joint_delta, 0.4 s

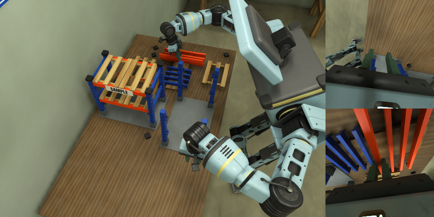R joints 106 65 -80 86 98 -104 41, 462 -437 95, -33 11 -94, -32 -95 0, 11. L joints 145 57 -105 108 105 -93 -60, 476 300 233, 0 1 -100, 94 -35 0, 35. Torso joints 383. Base. Camera 580 713 1198, 0 -58 -82, -100 5 -4

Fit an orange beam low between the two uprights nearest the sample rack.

R601493510549548413528489 L502501501500501499500500 T499 B500500500
